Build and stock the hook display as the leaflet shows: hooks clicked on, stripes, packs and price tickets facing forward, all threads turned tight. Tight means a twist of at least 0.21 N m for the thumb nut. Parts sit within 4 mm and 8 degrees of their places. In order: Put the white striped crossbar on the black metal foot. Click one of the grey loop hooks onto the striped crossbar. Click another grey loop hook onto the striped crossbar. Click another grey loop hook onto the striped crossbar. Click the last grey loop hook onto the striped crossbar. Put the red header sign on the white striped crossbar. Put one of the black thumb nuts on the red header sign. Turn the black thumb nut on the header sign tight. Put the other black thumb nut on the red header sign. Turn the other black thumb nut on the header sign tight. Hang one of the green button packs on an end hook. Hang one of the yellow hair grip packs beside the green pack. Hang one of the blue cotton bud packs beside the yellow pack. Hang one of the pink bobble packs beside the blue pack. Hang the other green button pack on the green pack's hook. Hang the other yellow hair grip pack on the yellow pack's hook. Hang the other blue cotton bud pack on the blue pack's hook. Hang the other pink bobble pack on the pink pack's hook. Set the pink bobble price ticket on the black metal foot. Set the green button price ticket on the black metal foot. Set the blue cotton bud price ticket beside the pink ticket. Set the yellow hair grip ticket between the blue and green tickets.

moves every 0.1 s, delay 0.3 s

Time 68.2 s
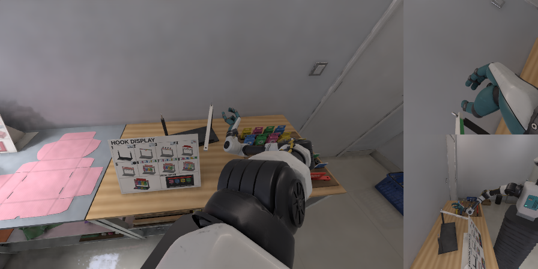C548 R538626413455477586589496546031t515524625i524570625m506570625r490540566l479539559e577596313 E444546

R501495508491510526500
R498495507491511526500
R496497506492512526500
R494498505492512525500
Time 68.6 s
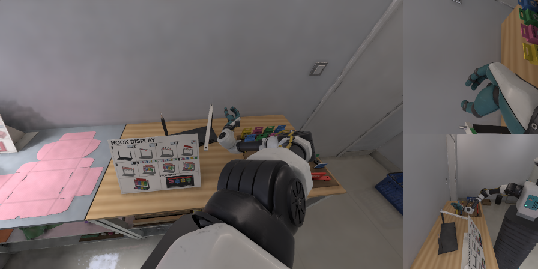C548 R541624416476475594587537532031t515524625i524570625m506570625r490540566l479539559e576589318 E444546

R492498503493511524500
R491498501494510521500
R491498500495509517500
R492498499496507513500
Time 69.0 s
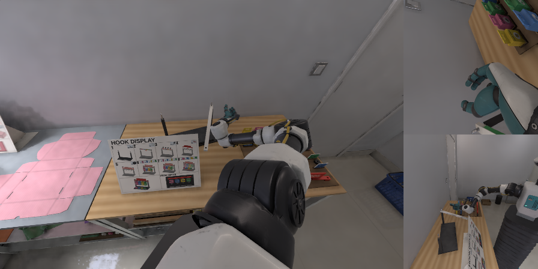C548 R540624419500482598571569512031t515524625i524570625m506570625r490540566l479539559e573583324 E444546

R495499499497504507500
R498498499
hold
hold
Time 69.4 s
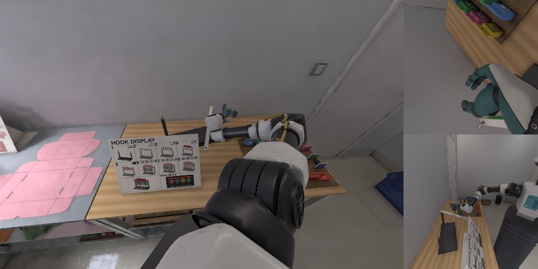C548 R538625419513489599557582501031t515524625i524570625m506570625r490540566l479539559e571582327 E444546

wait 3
R500498499e500501499
Re500501499
hold
R500498499
hold
B498498495
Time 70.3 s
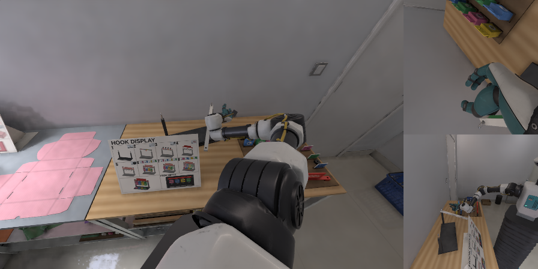C548 R538625419514490599557582501031t515524625i524570625m506570625r490540566l479539559e571582327 E444546

B493494481
B486489464
B482485452
B481485451
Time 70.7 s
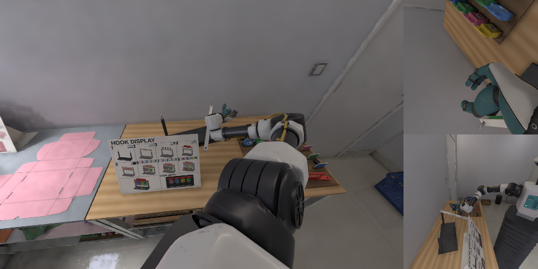C548 R539625419514490599557582501031t515524625i524570625m506570625r490540566l479539559e574582326 E444546

B484488461
B491493478
hold
hold
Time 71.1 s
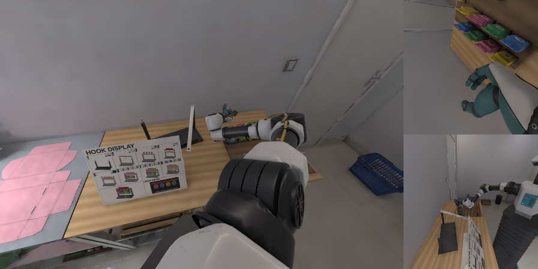C548 R538626419514490599557582501031t515524625i524570625m506570625r490540566l479539559e571582326 E444546

hold
hold
hold
hold
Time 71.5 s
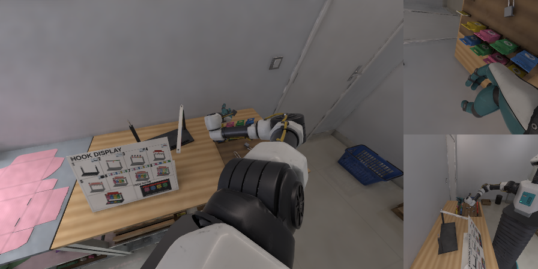C548 R537624419513489599557582501031t515524625i524570625m506570625r490540566l479539559e571582327 E444546

hold
hold
hold
hold
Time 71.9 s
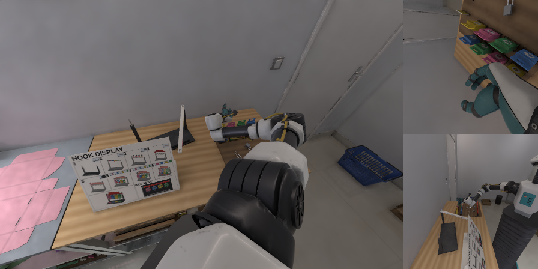C548 R538625419514490599557582501031t515524625i524570625m506570625r490540566l479539559e570582327 E444546

R495498497498502505500
R490498494497505510500
R483497491495508515500
R479498490493511520500
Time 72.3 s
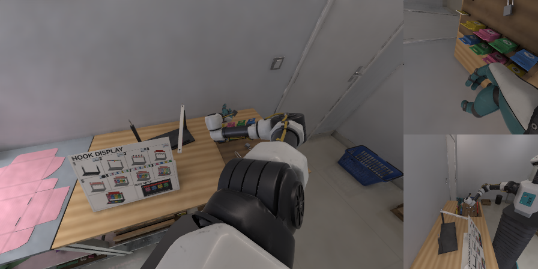C548 R538625419514490599556583500031t515524625i524570625m506570625r490540566l479539559e570580328 E444546

R475496489492513523500
R473497488492513524500
R473496487491513524500
R473496487491514525500
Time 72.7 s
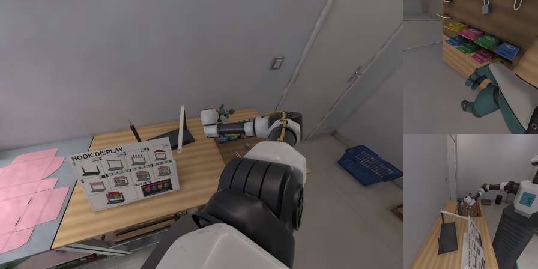C548 R531625415528503596534593487031t515524625i524570625m506570625r490540566l479539559e567584329 E444546

R472495488491515525500
R472495488490515525500
R470495488490514524500
R470494489490514524500
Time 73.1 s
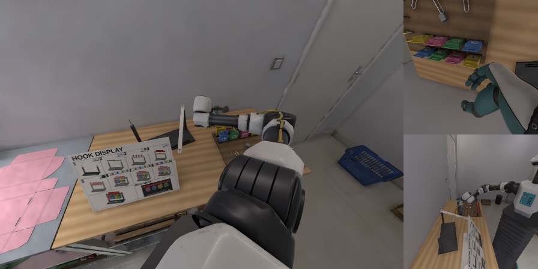C548 R521625410541527587495596472031t515524625i524570625m506570625r490540566l479539559e563584332 E444546

R470496489489515524500
R470494490489516523500
R468496490489516523500
R468495491489515522500
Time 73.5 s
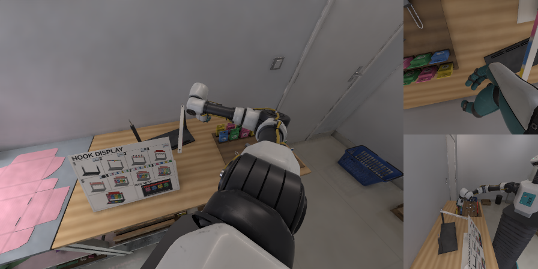C548 R509625405543555572455582464031t515524625i524570625m506570625r490540566l479539559e559583335 E444546

R468496492488515522500
R467496492488516522500
R467497492488517522500
R467497493487516521500
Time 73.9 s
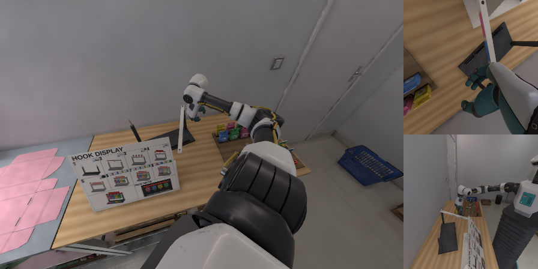C548 R495624400535579551424556467031t515524625i524570625m506570625r490540566l479539559e554586336 E444546

R468498494487515520500
R470499494488514519500
R474499495490513517500
R479501496492510513500
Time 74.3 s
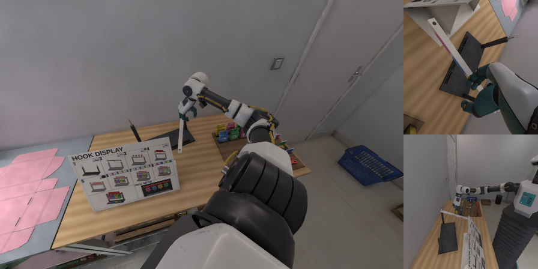C548 R481624396517595528405523480031t515524625i524570625m506570625r490540566l479539559e550588337 E444546

R487509497495506508500
R495514498
R500510499
R500503499
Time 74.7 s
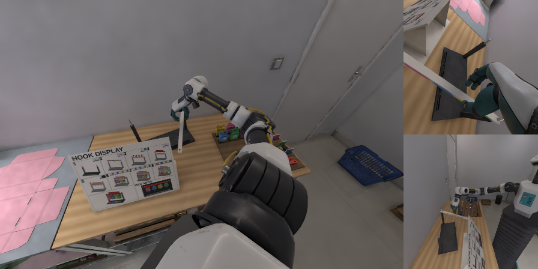C548 R470626394499599512400500496031t515524625i524570625m506570625r490540566l479539559e549591336 E444546

hold
hold
hold
hold
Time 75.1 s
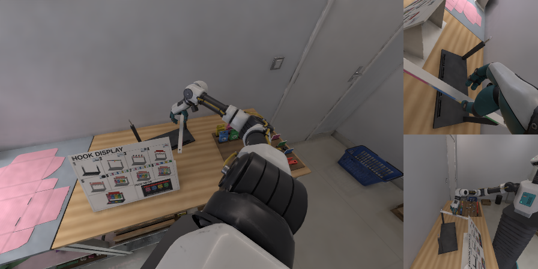C548 R469630394498599512400499496031t515524625i524570625m506570625r490540566l479539559e549593335 E444546

hold
R501499498
hold
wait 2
R500508498
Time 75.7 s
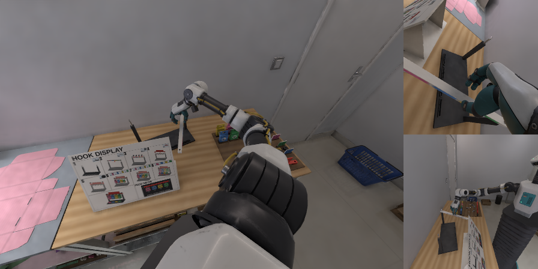C548 R470630394498599512400499496031t515524625i524570625m506570625r490540566l479539559e550592335 E444546

R500518498501500499500
R500520499
R500514500
R500507500
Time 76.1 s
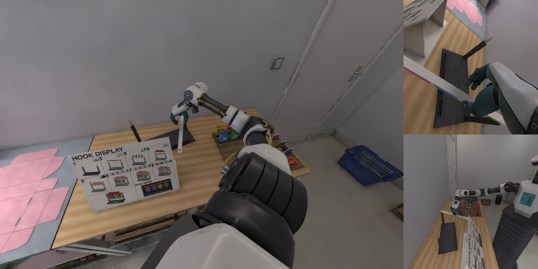C548 R470634394499599512400499496031t515524625i524570625m506570625r490540566l479539559e549594334 E444546

R500502499
hold
hold
Rt501509500i497493500m498493500
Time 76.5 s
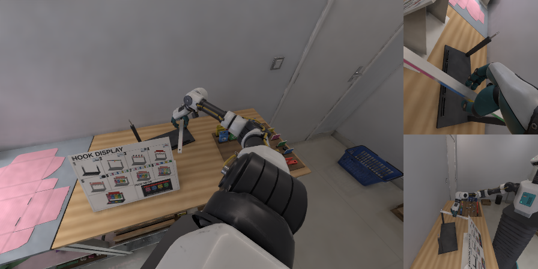C548 R470638394499599513400500496031t515524625i524570625m506570625r490540566l479539559e548597333 E444546

Rm498491500
Ri498492500
Ri499496500
Rt500504499i500496500m500496499
Rt501507498i499495499m500494498
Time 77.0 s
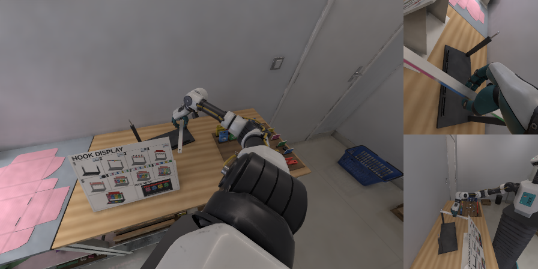C548 R470638394499599513400500496018t516530625i521564625m504563626r490540566l479539559e548597333 E444546

Rt501509497i499494499m500493498
Rt501511496i499493498m500493497
Rt501513496m500493497
Rt502515496
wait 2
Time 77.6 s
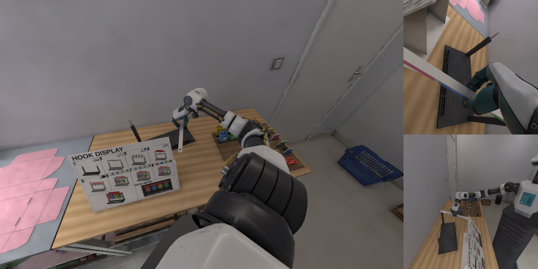C548 R470638394499599513400500496015t515531625i520561626m503561625r490540566l479539559e548597333 E444546

R499497499499500499500
R499496499498500499500
R499494499497500500500
R499492499496500500500
R500491499495500500500
R500491499496500500500
R500492499497500499500
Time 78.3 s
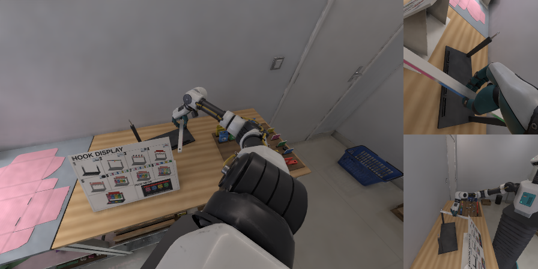C548 R470637394500600509400500496015t515531625i520561626m503561625r490540566l479539559e546597334 E444546

R500494499497501499500
R500496499
hold
hold
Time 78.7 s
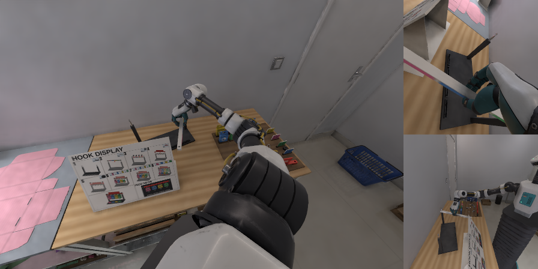C548 R470635394500600503400501496015t515531625i520561626m503561625r490540566l479539559e543597335 E444546

R500498498
hold
R500496498500500501500
R500494498499499502500
R500492499
R500491499
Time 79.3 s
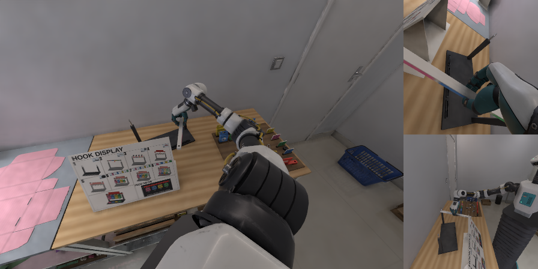C548 R470634394500600502400500496015t515531625i520561626m503561625r490540566l479539559e543597335 E444546

R500490498
R500489498
R500488499
R500487499
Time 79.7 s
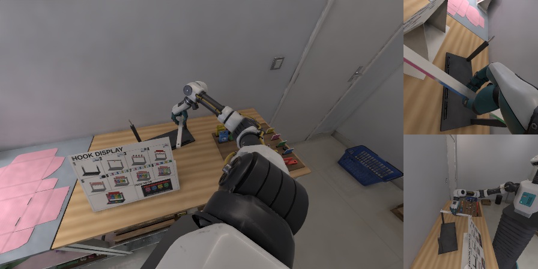C548 R470631394499600501400499495015t515531625i520561626m503561625r490540566l479539559e544595336 E444546

R500486499
R500486498
R500487498
R500488498
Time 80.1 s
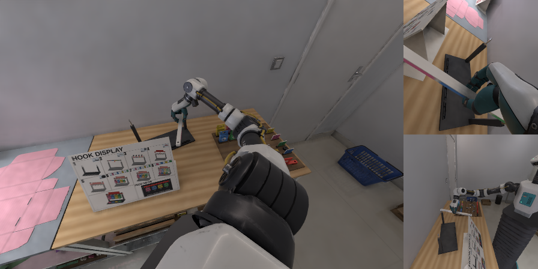C548 R470627394499600501400499495015t515531625i520561626m503561625r490540566l479539559e544593337 E444546

R500489499
R500491499
hold
hold
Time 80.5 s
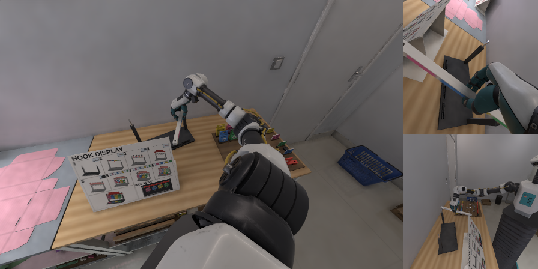C548 R470623394499600501400499496015t517531625i520562626m503560625r490540566l479539559e544591337 E444546

hold
R499485500
R496472503499502500500
R486469509497511500500
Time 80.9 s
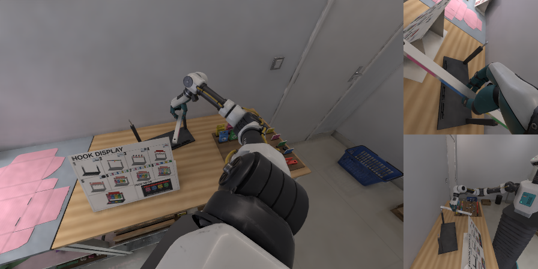C548 R470622394499600501400499496015t517531625i520562626m503560625r490540566l479539559e544591338 E444546

R475476514495520500500
R465487519496527500500
R458497521499530499500
R456503521502532498500
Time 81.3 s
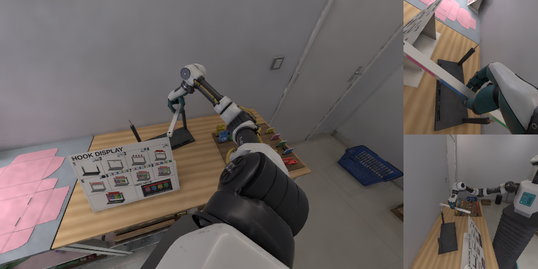C548 R464611398498600497401499510015t517531625i520562626m503560625r490540566l479539559e533592340 E444546

R457505520503532498500
R459507519503531498500
R463508517503528499500
R470510514503524499500
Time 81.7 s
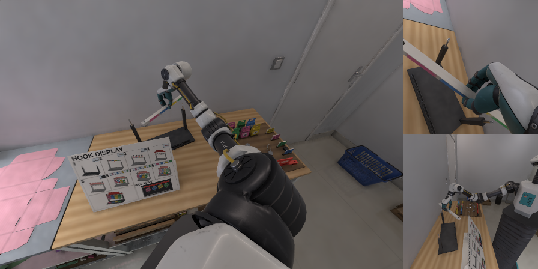C548 R447612407498600497415500553015t517531625i520562626m503560625r490540566l479539559e507598336 E444546

R478512511502520499500
R486514507502514500500
R494514503502507500500
R499509500501503500500
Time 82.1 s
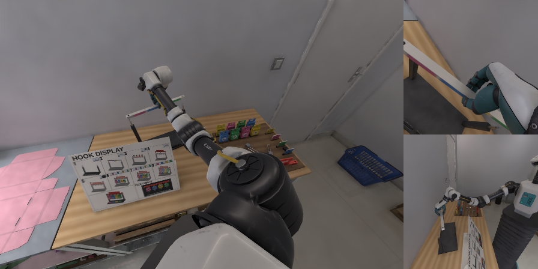C548 R434617414499600499439500579015t517531625i520562626m503560625r490540566l479539559e488596331 E444546

hold
hold
hold
R500503498500499500500
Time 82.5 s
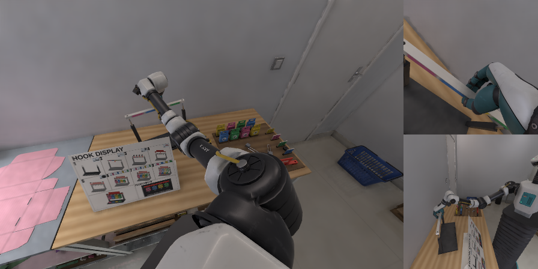C548 R433622416499600500444499583015t517531625i520562626m503560625r490540566l479539559e486596330 E444546

R501508498
R501507498
R501502498
R500501498
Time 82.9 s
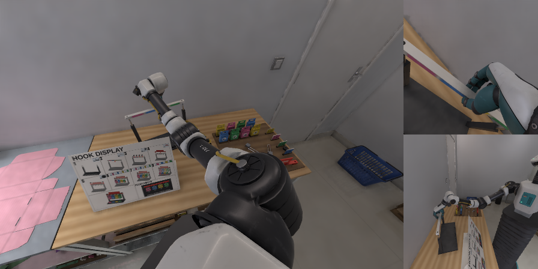C548 R432624416499600500444499583015t517531625i520562626m503560625r490540566l479539559e486597330 E444546

R500502498
hold
hold
hold
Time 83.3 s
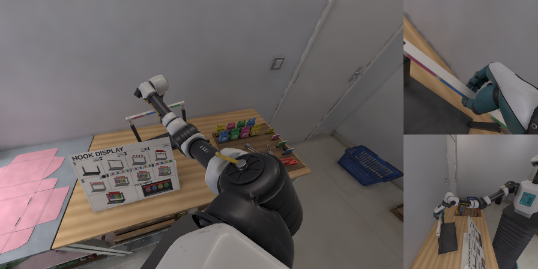C548 R432626416499600500444499583015t517531625i520562626m503560625r490540566l479539559e486598329 E444546

hold
R501497498
R501497498499500500500
R501497498
R501497498
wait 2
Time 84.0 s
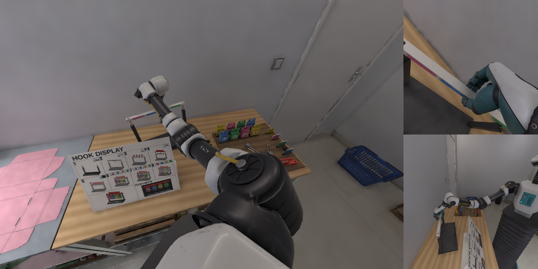C548 R433626416499600499444500583015t517531625i520562626m503560625r490540566l479539559e486597330 E444546

R501499498
R501501498
R501503498
R501503498
R500503498
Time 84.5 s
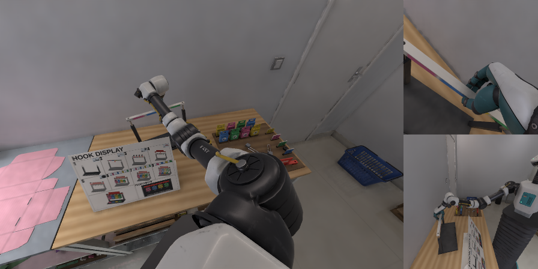C548 R433626415499600499444500583015t517531625i520562626m503561625r490540566l479539559e487598329 E444546

R500503498
R500502498
R501497498
hold
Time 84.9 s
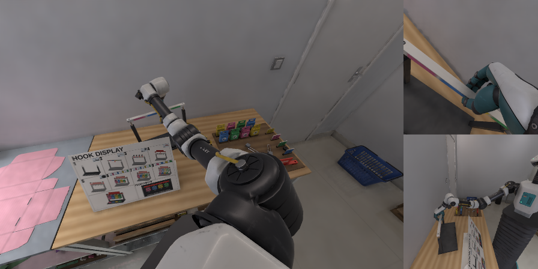C548 R433628416499600499444500583015t517531625i520562626m503560625r490540566l479539559e487598329 E444546

Rt498502500i501498499m501500500
Rt497503500i501497499
R500497498t497504499i502496498m502501500
Rt497507499i501494498
